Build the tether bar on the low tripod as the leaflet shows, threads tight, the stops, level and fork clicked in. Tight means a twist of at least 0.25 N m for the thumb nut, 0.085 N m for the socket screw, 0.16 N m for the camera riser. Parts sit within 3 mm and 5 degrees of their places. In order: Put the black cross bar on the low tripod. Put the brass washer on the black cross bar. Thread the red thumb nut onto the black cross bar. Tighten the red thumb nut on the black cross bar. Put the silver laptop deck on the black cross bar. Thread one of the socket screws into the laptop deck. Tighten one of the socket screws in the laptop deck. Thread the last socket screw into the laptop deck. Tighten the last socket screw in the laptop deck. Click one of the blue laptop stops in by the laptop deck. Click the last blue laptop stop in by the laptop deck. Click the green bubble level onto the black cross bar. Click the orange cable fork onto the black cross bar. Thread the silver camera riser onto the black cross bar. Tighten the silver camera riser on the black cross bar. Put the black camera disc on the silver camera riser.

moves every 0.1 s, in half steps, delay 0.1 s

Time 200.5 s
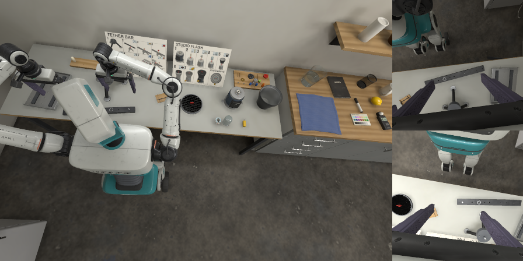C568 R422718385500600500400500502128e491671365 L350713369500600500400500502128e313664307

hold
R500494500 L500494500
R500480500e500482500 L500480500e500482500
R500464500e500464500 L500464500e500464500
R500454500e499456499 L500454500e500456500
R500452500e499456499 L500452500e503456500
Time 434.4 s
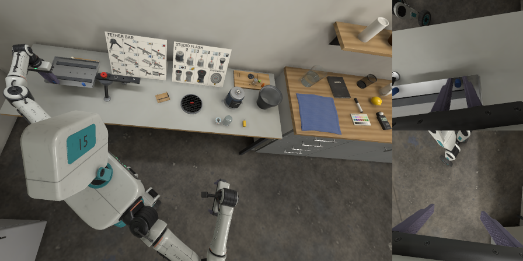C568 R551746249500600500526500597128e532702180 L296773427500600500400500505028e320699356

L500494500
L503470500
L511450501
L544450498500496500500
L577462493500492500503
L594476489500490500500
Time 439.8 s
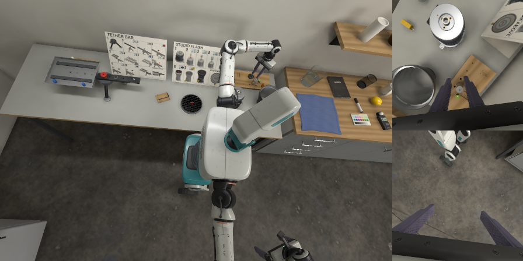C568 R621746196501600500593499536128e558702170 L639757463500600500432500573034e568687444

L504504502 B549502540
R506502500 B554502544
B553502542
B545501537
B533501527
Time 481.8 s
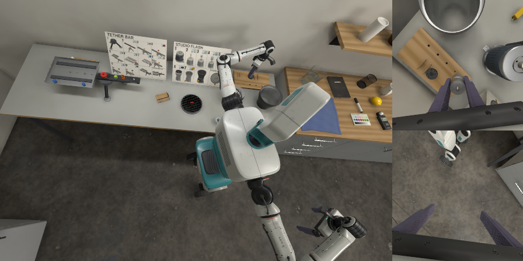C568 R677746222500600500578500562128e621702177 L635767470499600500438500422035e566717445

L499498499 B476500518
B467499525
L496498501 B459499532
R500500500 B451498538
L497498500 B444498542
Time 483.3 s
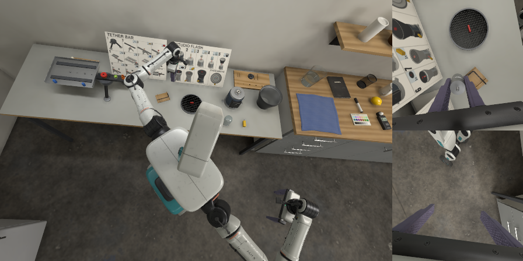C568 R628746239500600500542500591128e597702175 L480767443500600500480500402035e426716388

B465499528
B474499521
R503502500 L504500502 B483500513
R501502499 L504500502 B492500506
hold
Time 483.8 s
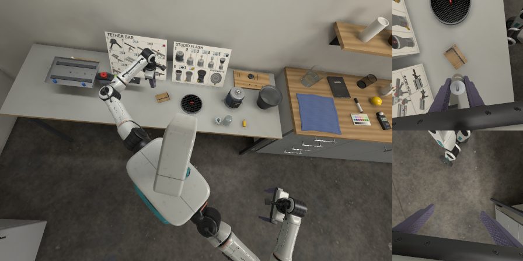C568 R619746240500600500535500594128e593702173 L454767431500600500488500401035e408717374

hold
hold
R499498499 L499498499500502500500
hold
hold
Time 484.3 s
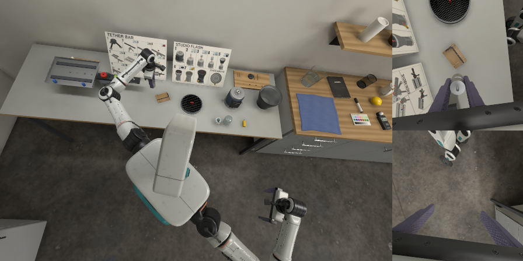C568 R619746240500600500535500594128e594702173 L454767431499600500487500401035e409717374

hold
L481498506500484500500
L459498515500468500500
L441498523500452500500
L426496528500438500500
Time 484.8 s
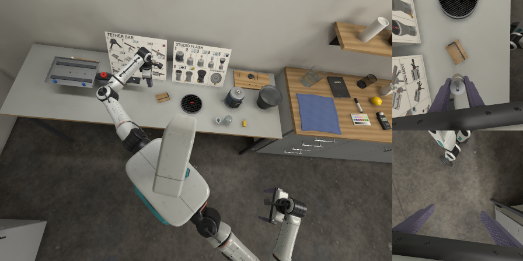C568 R619746240500600500535500594128e593702173 L446767434500600499510499400035e406714373

L417496530500434500500
L416496532501432501500
L420496531501434501500
L426498528501438501500
L442502522501454501500
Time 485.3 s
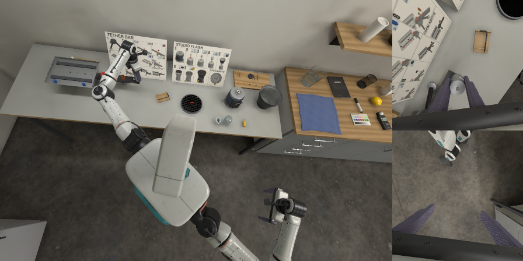C568 R619746240500600500535500594128e593702173 L424766443501600499567499426035e404711372

L464504513501472501500
L484502506501486501500
hold
L500500500
hold
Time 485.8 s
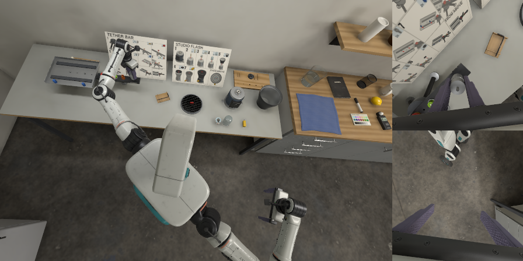C568 R619746240500600500535500594128e594702173 L419767445500600500576500436035e404711372

hold
hold
hold
L503498500
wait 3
L500502500
L499506499
L499510499
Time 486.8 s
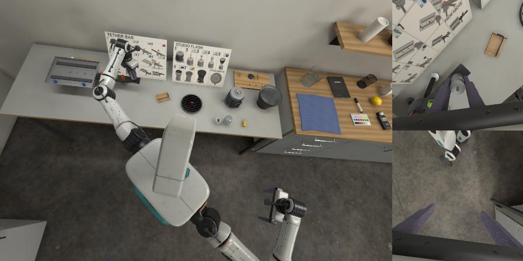C568 R619746240500600500535500594128e594702173 L420768445500600500576499435035e404711372

L499510501
L500510500
L500510500
L500508500
hold
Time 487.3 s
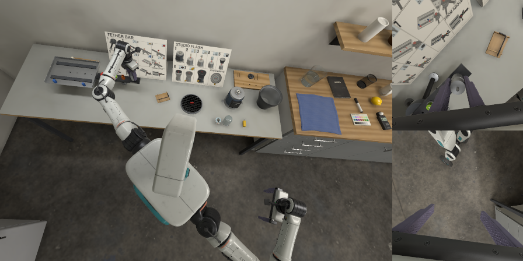C568 R619746240500600500535500594128e594702173 L420770445500600500576500435035e404711372

hold
L501504499500544500500
L500504500500590500500
L500504500500606500500
L500504500500606500500
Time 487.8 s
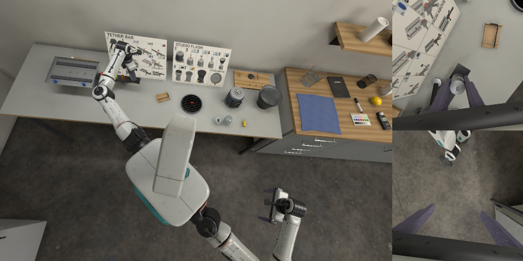C568 R619746240500600500535500594128e594702173 L419771445500600500543500410035e404711372

L500504500500606500500
L501504499500606500500
L501504499500606500500
L501504499499608499500
L501504499499608499500
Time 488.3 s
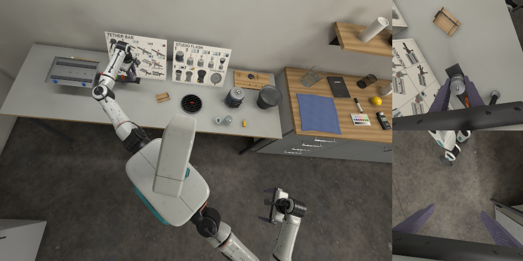C568 R619746240500600500535500594128e594702173 L419771445500600500447500415035e404711372

L501504499500606500500
L501504499500606500500
L501504499500608500500
L501504499500608500500
L501504499499606499500
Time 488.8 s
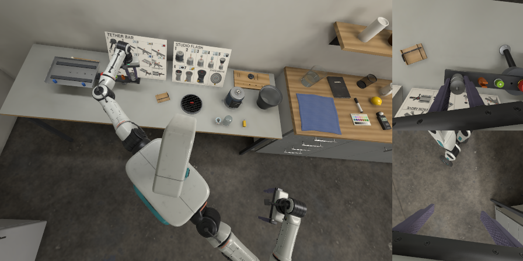C568 R619746240500600500535500594128e594702173 L420771445500600500400500501035e404711372

L501504499497606500500
L501504499500606500500
L501504499500606500500
L501504499499606499500
L501504499499606499500
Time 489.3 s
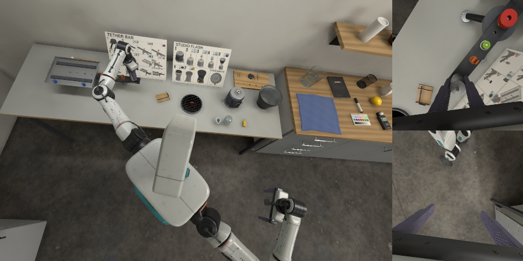C568 R619746240500600500535500594128e594702173 L420771445500600500438500579035e404711372

L501504499500608500500
L501504499500608500500
L501504499499606499500
L500504500499606499500
L500504500500606500500
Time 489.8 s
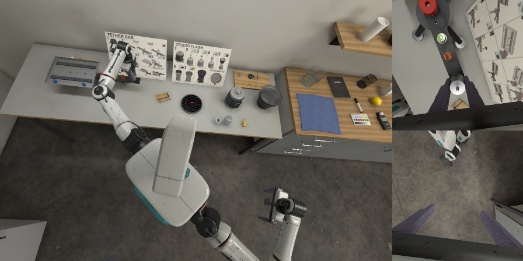C568 R619746240500600500535500594128e594702173 L420771445500600500543500590035e404711372

L500504500500606500500
L500504500500606500500
L500504500499606499500
L500504500499600499510
L500504500500562500500
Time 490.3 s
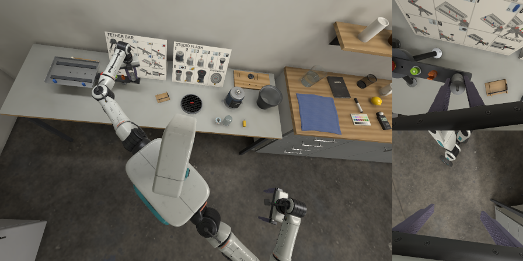C568 R619746240500600500535500594128e594702173 L420771445500600500598500521035e404711372

hold
hold
L500504500500500500500
hold
L500498500500492500500
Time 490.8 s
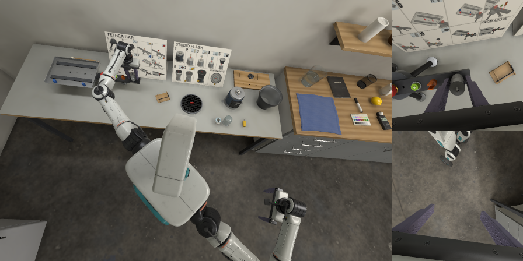C568 R619746240500600500535500594128e594702173 L420772445500600500600500494045e404710372

L500500500500454500500
L500500500500414500500
L500498500500396500500e499492501
L500500500500394500500
L500500500500392500500
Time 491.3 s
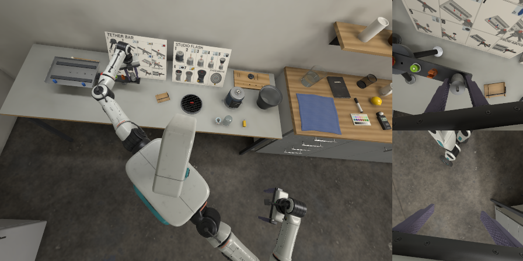C568 R619746240500600500535500594128e594702173 L420771445500600500583500556045e403709372

L500500500499392501500
L500500500499394501500
L500500500501394501500
L500500500501392501500
L500500500500392500500
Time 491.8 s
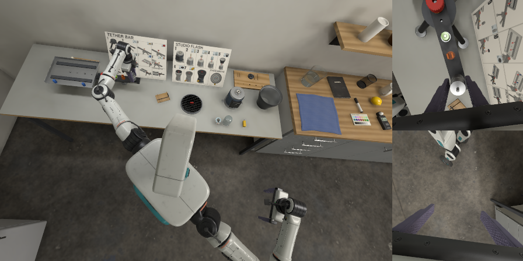C568 R619746240500600500535500594128e593702173 L420771445500600500506500600045e403710372

L501502499500392500500
L500500500500392500500
L500498500500394500500
L501500499500394500500
L500500500500392500500
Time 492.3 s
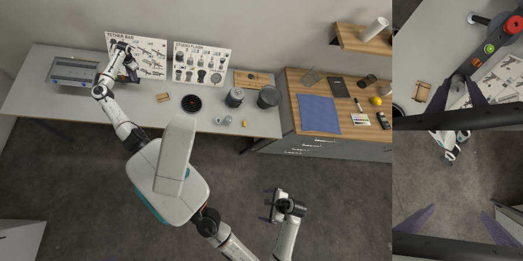C568 R619746240500600500535500594128e593702173 L420771445500600500412500548045e403710372

L500500500500392500500
L500500500499392499500
L500500500500394500500
L500500500499394501500
L499500499500392500500
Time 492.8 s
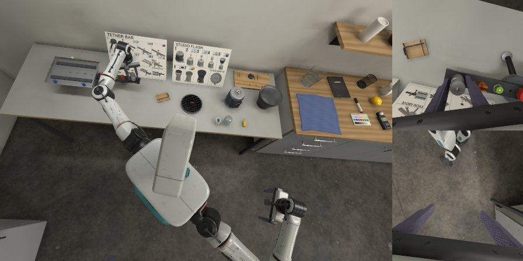C568 R619746240500600500535500594128e593702173 L420771445500600500409500459045e404710372

L500500500500392500500
L500500500500392500500
L501500501500392500500
L500500500500394500500
L500500500500394500500e497496497
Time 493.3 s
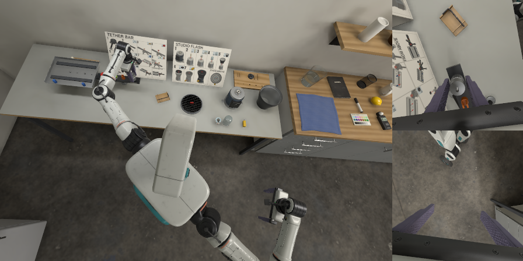C568 R619746240500600500535500594128e593702173 L420771445500600499499499400045e404712372

L500498500501392501500
L500498500500392500500
L500500500500400500500
L500502500500438500500
hold
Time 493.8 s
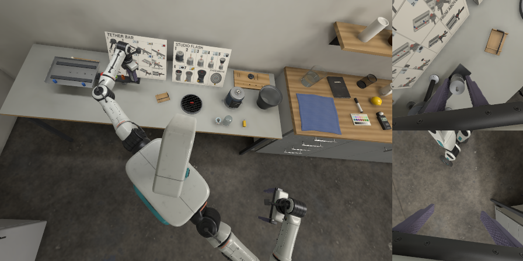C568 R619746240500600500535500594128e593702173 L420771445500600500581500442045e404711372

L500498500500498500500
L500498500500500500460
L500500500500500500460
L500500500500500500460
L500500500500500500462
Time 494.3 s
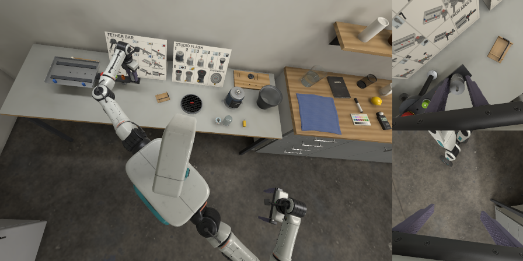C568 R619746240500600500535500594128e593702173 L419771445500600500584500445035e404711372

hold
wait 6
L503500500500546500500
L503500500500592500500
L503500500499608499500
L503500500499610499500
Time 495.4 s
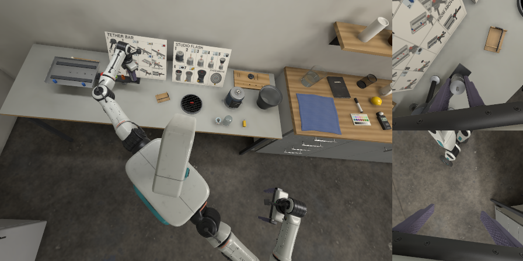C568 R619746240500600500535500594128e593702173 L419771445500600500552500415034e404712372

L501500499500608500500
L503500497499608499500
L503500497499610499500
L503500497499610499500
L503500497499608499500
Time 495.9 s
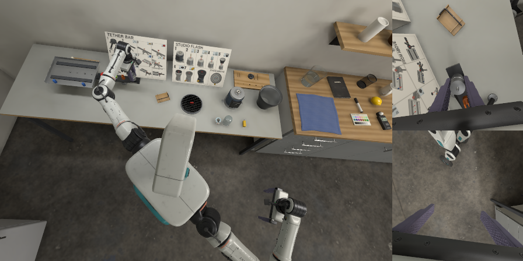C568 R619746240500600500535500594128e593702173 L419771445500600500463500407034e404711372

L503500497499608499500
L503500497499610499500
L502500496499610499500
L502500496499608499500
L502500496497608500500
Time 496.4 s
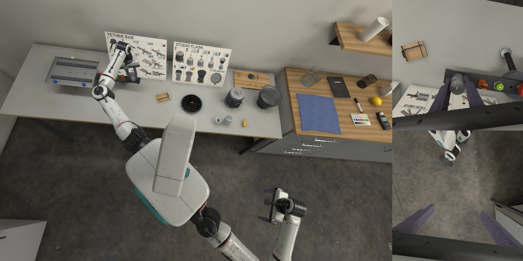C568 R619746240500600500535500594128e593702173 L420771445500600500400500494034e403710372

L502500496497610500500
L500500497499610499500
L500500497499608499500
L500500497499608499500
L500500497499608499500
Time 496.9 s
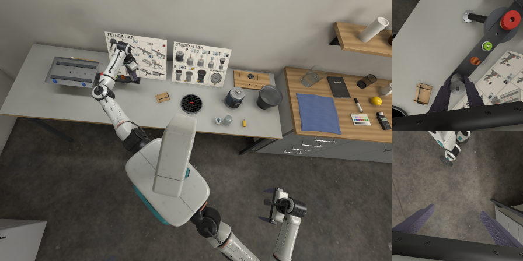C568 R619746240500600500535500594128e593702173 L420771445500600500444500583034e404711372

L500500497500608500500
L500500497500606500500
L499500499497606500500
L499500499497608500500
L499500499500608500500
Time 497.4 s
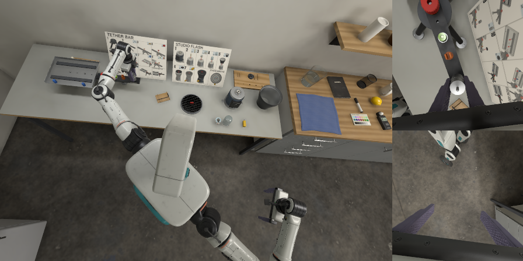C568 R619746240500600500535500594128e594702173 L420771445500600500541500591034e404711372

L499500499500608500500
L499500499500608500500
L500500500500608500500
L500500500499600499511
L500500500500562500500
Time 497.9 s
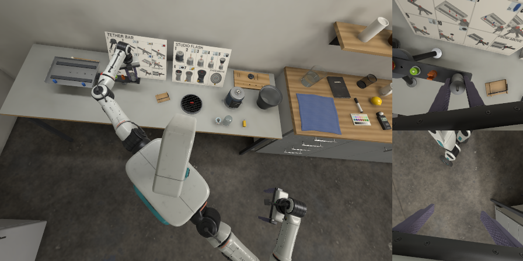C568 R619746240500600500535500594128e593702173 L420771445500600500599500512034e404710372

hold
hold
L500500500499492499500
L500500500499454499500
L500500500500414500500e499494501
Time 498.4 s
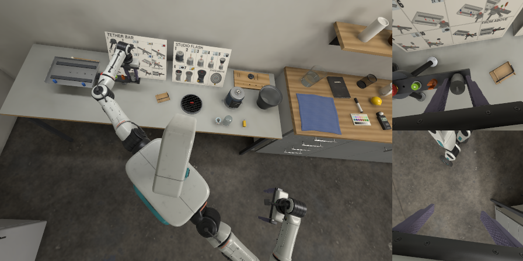C568 R619746240500600500535500594128e593702173 L420771445500600500600500496045e404710372

L500500500500396503500
L500500500500392500500
L501502499500392500500
L500500500500392500500
L500500500500394500500
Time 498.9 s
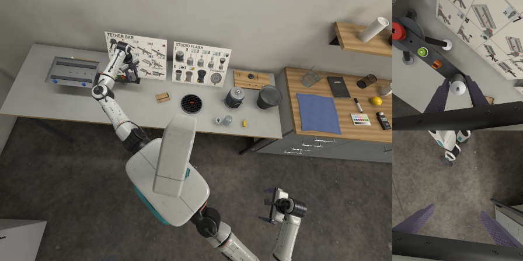C568 R619746240500600500535500594128e594702173 L420772445500600499562500578045e403710372

L500500500499394501500
L500500500499392501500
L500500500501392501500
L499500499501392501500
L500498500500392500500
